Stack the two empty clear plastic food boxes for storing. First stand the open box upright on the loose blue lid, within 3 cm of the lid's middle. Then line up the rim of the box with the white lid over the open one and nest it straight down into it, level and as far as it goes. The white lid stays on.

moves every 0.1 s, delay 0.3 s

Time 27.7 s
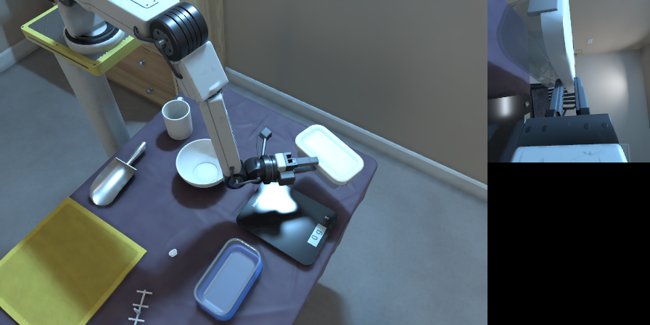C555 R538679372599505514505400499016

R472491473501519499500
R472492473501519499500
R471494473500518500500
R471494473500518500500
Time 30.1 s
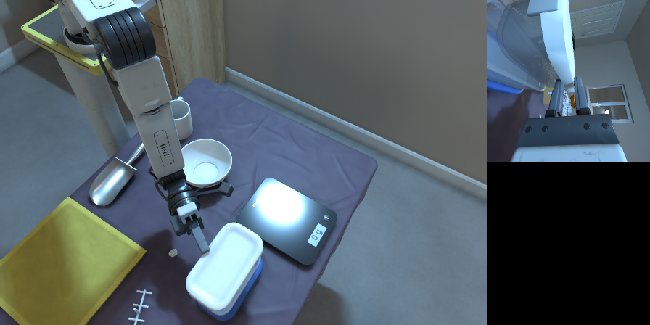C555 R477678316545507411499400491016

R500509500
R500509500
R501509501
R500509501
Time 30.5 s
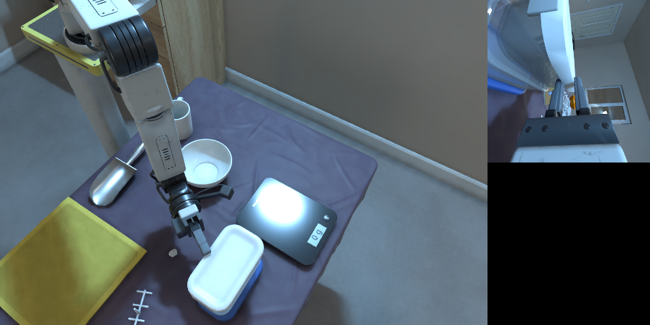C555 R477681317546506411500400493016

R500508500
R500507500
R500505500
R501504500
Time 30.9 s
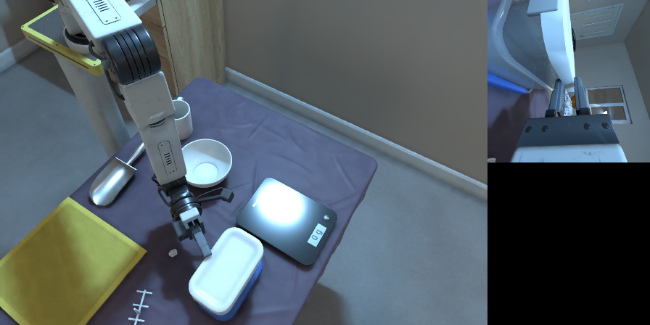C555 R477685317546506411500400493016

R500504500
hold
R500503500
hold
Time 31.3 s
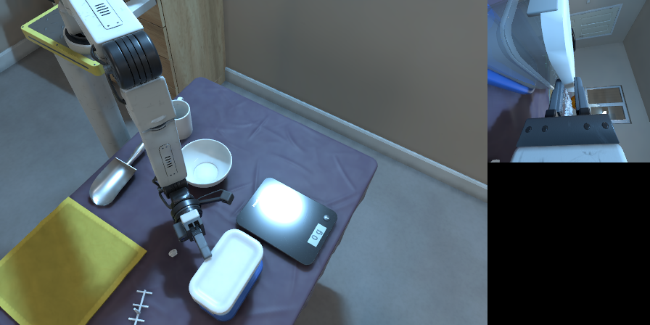C555 R477687317546505411500400494016

hold
R500500500500500500500
hold
hold
hold
R500500500500500500517
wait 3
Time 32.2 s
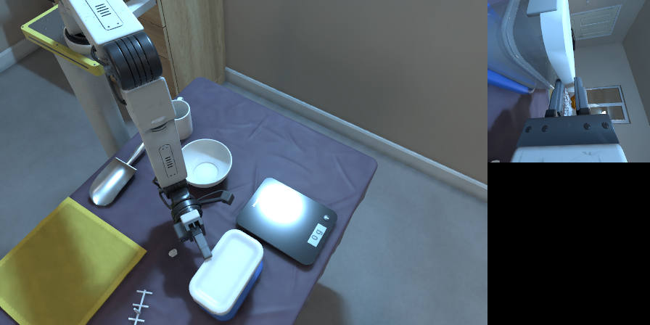C555 R477687317546505411500400495016

R499501502501500500500
R496502508
R493500514502500500500
R491496518504500502500
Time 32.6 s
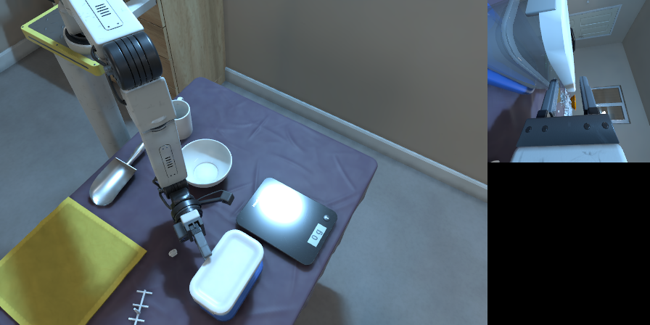C555 R477687317546505411500400495033

R491490519507500504500
R492483516510500506500
R494478513512500507500
R495476510513500508500
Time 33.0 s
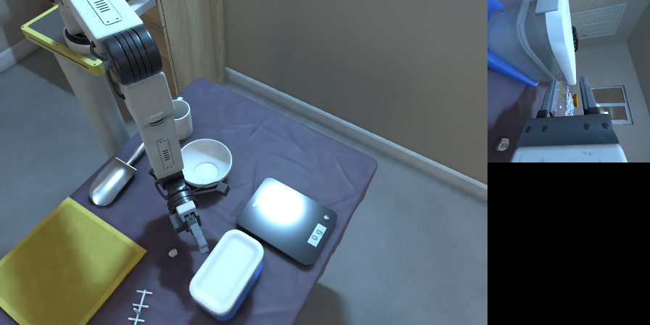C555 R474685324545512412503401488033

R496476509513500508500
R496479507511499507500
R497482505508499505500
R498486504505500503500
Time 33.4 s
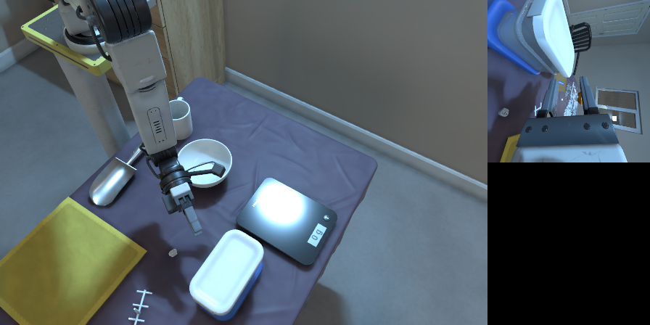C555 R472677328543530415512405473033

R499489503503500502500
hold
hold
R500500500
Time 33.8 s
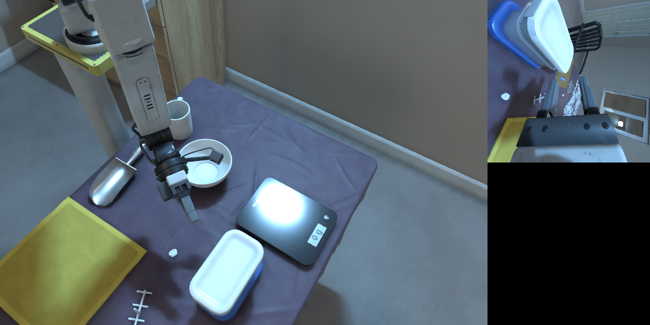C555 R470670331541542419519409463033

hold
hold
hold
hold
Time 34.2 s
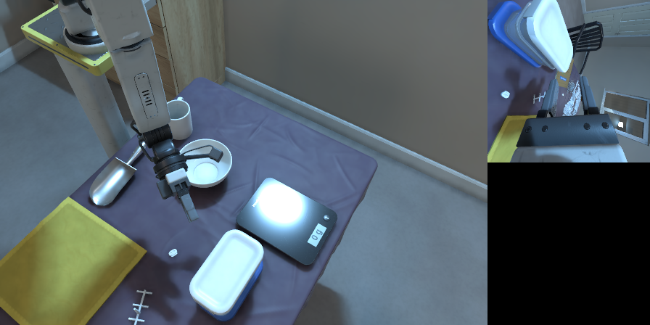C555 R470669331541542419519409462033

hold
hold
hold
hold
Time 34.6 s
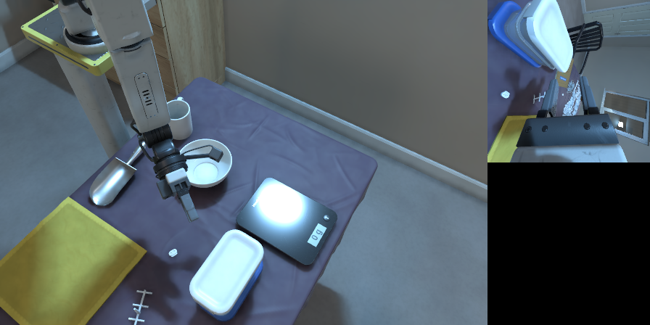C555 R470669331541542419519409462033

done
